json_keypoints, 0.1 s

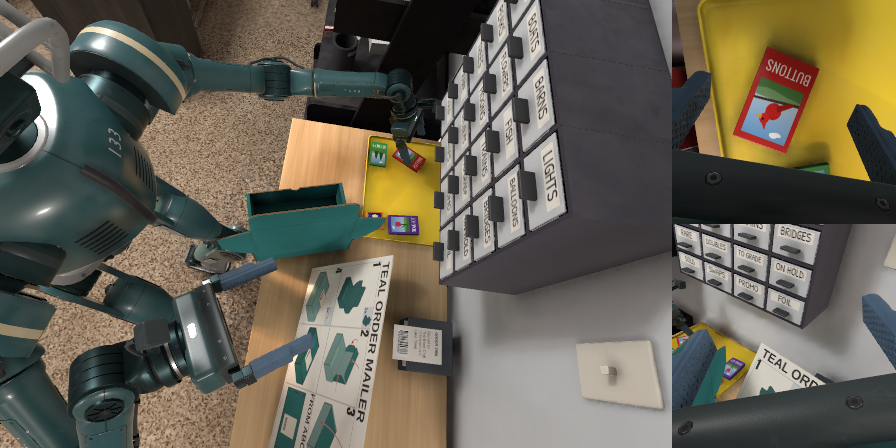R 440 -86 459, 74 67 -7, 65 -67 36, 110. L 612 486 72, 48 -7 -87, -15 -99 0, 103. Base. Camera 477 -143 917, -1 36 -93, 95 29 10
{"right": {"points": [351.8, -167.1, 467.7, 397.8, -42.7, 436.0, 482.2, -129.8, 482.7]}, "left": {"points": [553.8, 495.1, 176.6, 602.5, 425.8, 71.8, 621.0, 547.2, 72.0]}, "base": [0.0, 0.0, 0.000]}

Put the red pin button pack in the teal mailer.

{"right": {"points": [352.0, -167.2, 467.6, 398.0, -42.7, 435.8, 482.4, -129.9, 482.5]}, "left": {"points": [556.1, 494.9, 172.6, 604.5, 425.5, 67.6, 623.6, 546.9, 68.1]}}
